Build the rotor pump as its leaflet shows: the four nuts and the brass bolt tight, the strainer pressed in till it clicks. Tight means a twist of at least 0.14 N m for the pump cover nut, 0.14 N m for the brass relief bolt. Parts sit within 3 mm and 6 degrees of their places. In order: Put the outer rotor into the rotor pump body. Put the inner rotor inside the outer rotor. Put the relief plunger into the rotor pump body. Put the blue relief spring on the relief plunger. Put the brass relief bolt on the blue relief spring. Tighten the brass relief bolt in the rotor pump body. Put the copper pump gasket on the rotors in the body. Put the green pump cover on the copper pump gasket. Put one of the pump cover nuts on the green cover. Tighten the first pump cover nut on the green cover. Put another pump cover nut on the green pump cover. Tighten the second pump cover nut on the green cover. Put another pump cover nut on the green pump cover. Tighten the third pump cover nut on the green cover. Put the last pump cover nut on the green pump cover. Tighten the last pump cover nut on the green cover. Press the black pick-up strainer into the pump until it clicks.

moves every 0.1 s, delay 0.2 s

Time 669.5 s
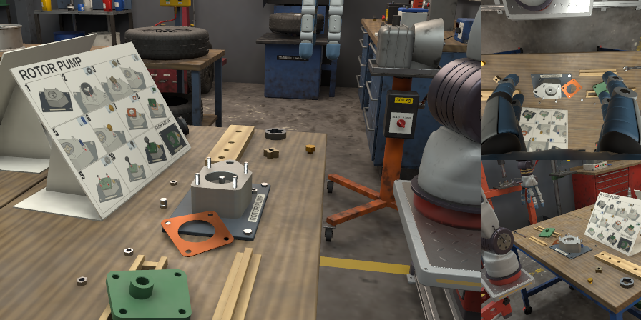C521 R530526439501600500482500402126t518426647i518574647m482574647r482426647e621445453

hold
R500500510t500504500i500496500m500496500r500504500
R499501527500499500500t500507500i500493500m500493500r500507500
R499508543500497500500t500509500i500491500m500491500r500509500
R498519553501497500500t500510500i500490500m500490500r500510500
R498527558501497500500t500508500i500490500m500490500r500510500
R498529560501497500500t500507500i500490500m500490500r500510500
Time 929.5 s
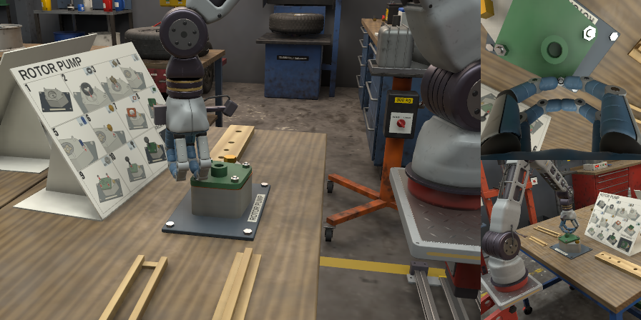C521 R477586451500600500516500401007t518489630i518512631m482506628r482494627e546459460

R502501506500542500500t500502499i500496498m500499500r500501500
R501500503500523500500t500501500i500499500
R500500500500504500500t500499500i500501500m500500499r500500499
R499500498500489500500m500501500
R499501498500485500500t500499500i500502500r500499500
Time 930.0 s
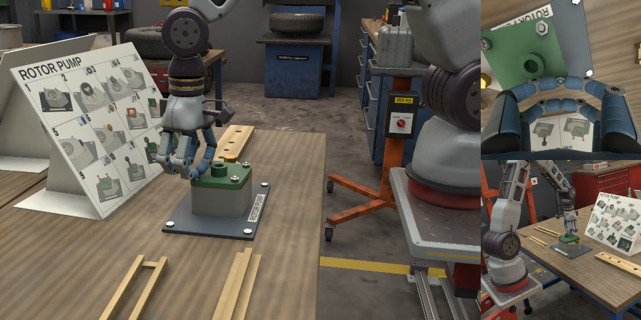C521 R477586453500600500454500411008t518488630i518512631m482507628r482493628e546458461

Rt500499500i500502500m500501500r500498500
Rt500497500i500503500m500502500r500497500
hold
Ri500501500m500503500r500498500
R500500498500491500500t500501500m500504501r500496502
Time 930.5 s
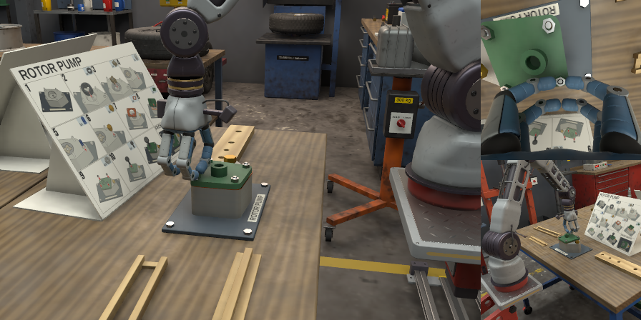C521 R477586453500600500466500406015t518485630i518515631m482509628r482491628e546459461

R500499495501472501500t500501500m500504502r500496502
R499499492501456501500m500503502r500496502
R500500492500449500500
R501501492500449500500m500502501
R503500493501449500500r500499501
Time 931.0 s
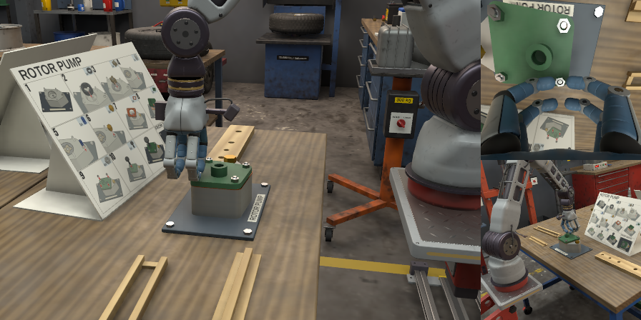C521 R477586451500600500508500400014t518485630i518516631m482514630r482486630e546459460

R505499493501449500500
R505500494501449500500
R506500495500449500500
R507500497500449500500
R506500498500458500500t500503500i500497500m500497500r500503500
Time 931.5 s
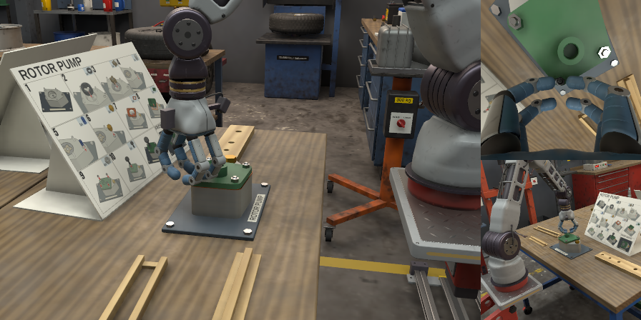C521 R479586447500600500583500445014t518485630i518516631m482515631r482485631e547458459

R504501499500476500500t500505500i500495500m500495500r500505500
R500501500500496500500i500495500
R498500500500511500500t500502498i500494497m500495497r500505497
R496501501500524500500t500508494i500485490m500487491r500513491
R495501502500538500500t500512491i500479485m500483487r500517487
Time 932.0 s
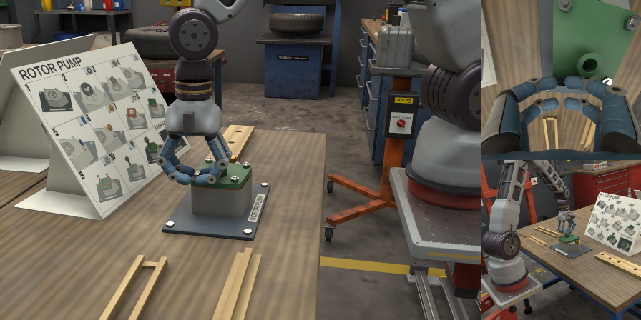C521 R480586447500600500599500486009t518488631i518513631m482511630r482489630e548458458

R494501504500547500500i500481488m500488492r500512492
R494500505499551500500t500513493m500488493r500512493
R495500506499551500500t500511494i500483490m500489495r500511495
R496501506499551500500t500510495i500485492m500491496r500509496
R497501507500551500500t500508495i500487493m500493496r500507496
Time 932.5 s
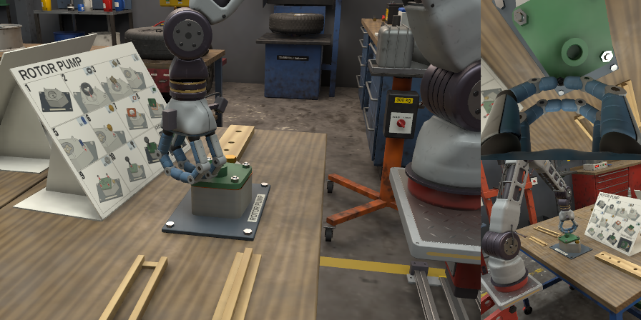C521 R478586448500600500565500424007t519489630i518512630m482506627r482494627e546459459

R499501507500551500500t500507496i500490494m500495497r500505497
R500501508499551500500t500505497i500492496m500497498r500503498
R502501507499552500500t500505498i500493497m500499499r500501499
R502501506500543500500t500503498i500496498
R502501503500523500500t500501500i500499500m500499500r500501500
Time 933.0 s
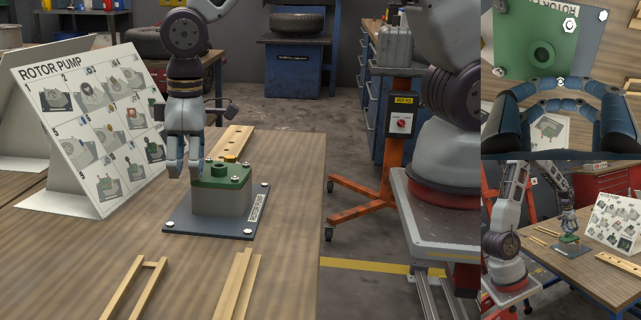C521 R477586453500600500472500404008t519488630i518512630m482506628r482494628e546459461

R500501500500503500500t500499500i500501500m500500501r500500501
R500500498500489500500m500501500r500499500
R499500496500476500500t500499500i500502500
R499500494500463501500t500499500i500502500m500501499r500499499
R499501492501453500500t500497500i500503500m500503500r500497500
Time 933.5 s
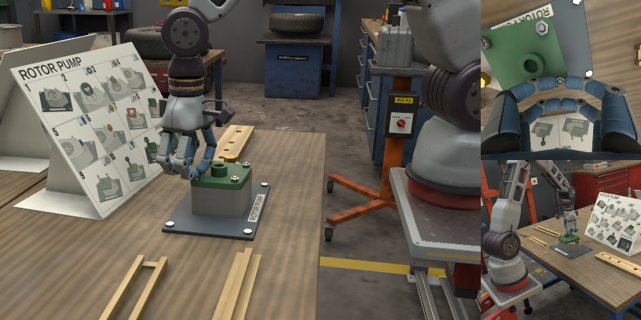C521 R477586453500600500463500407010t519487630i518513631m482508629r482493629e546458461

R500500492501449500500t500496500i500502500
R501500492501449500500i500501500
R503500493500449500500t500500499m500503500r500497500
R504500493500449500500t500502500m500503501r500496501
R505500495500449500500m500503501
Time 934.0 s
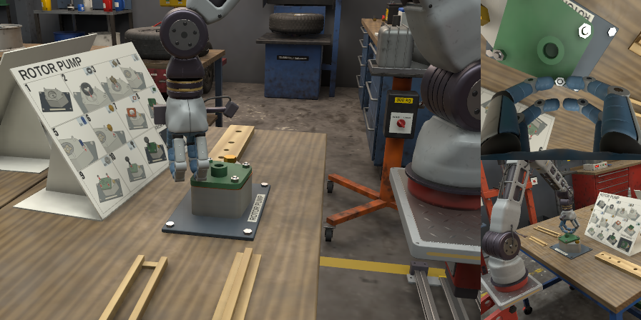C521 R477586449500600500543500410016t519483630i518515631m482511629r482490629e546459459

R506500495500449500500m500503502r500497502
R507500497501449500500
R506500498501458500500t500504500i500497500m500498501r500502501
R504500499500477500500t500505500i500495500m500496500r500504500
R500501500500496500500t500501499i500498499m500498499r500502499
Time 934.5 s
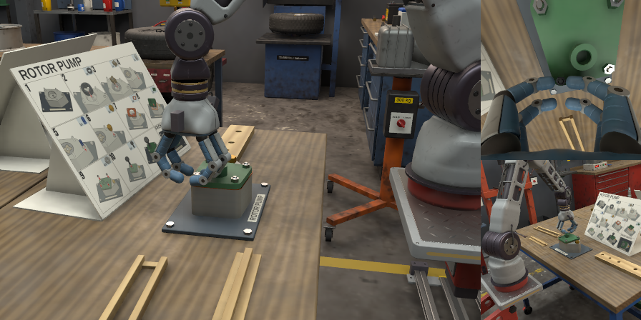C521 R480586447500600500597500477014t519485630i518515631m482515630r482485630e548458458

R498501500500511500500t500505497i500491495m500492495r500508495
R496501501500524500500t500504497i500493496m500494496r500506496
R494500502499538500500t500502499i500496498m500498499r500502499
R494500504499547500500i500495498
R494501505499550500500t500504498i500493497m500498500r500502500
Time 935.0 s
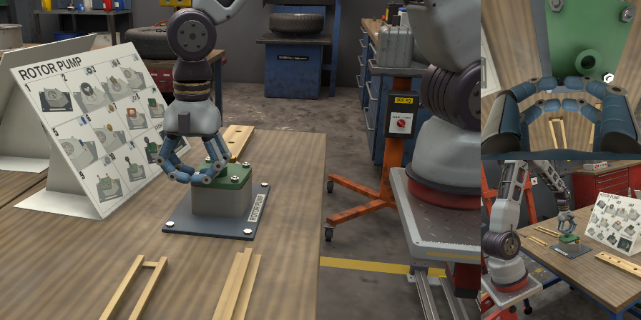C521 R480586447500600500594500467009t519488630i518513630m482507627r482493627e547458458

R495501506500551500500
R496501507500551500500t500505498i500493497
R497501507500551500500t500506498i500492497m500497499r500503499
R499501507499551500500t500506497i500491496m500496498r500504498
R500501507499552500500t500507497i500490495
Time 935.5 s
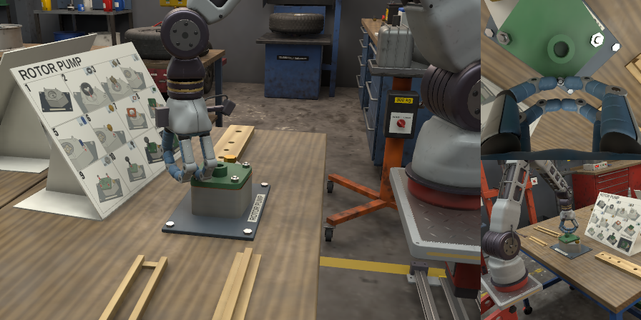C521 R477586450500600500534500406009t519488630i518512630m482507628r482493628e545459460

R502501507500552500500m500495497r500505497
R502501506500542500500t500504498i500494497m500497499r500503499
R502501503500523500500t500501500i500499500m500499500r500501500
R501501500500503500500t500499500i500501500m500501500r500499500
R500501498500489500500
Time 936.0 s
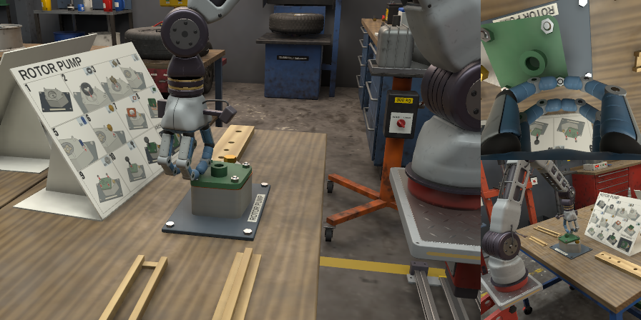C521 R477586453500600500455500411008t519488630i518512630m482506628r482494628e546459461

R499500496500477501500t500499500i500502500m500501500r500499500
R498500494500463501500t500498500i500502500m500502500r500498500
R499500492501453500500t500497500i500503500m500502500r500498500
R500501492501449500500i500501500
R501500494500458500500
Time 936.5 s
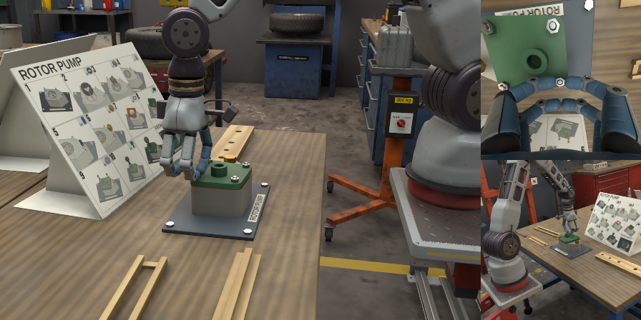C521 R477586452500600499490499400013t519485630i518514630m482508628r482492628e546459460

R501500497500477500500t500501500m500504501r500496501
hold
R500500500500499500500m500504502r500496502
hold
Rm500502501r500498501
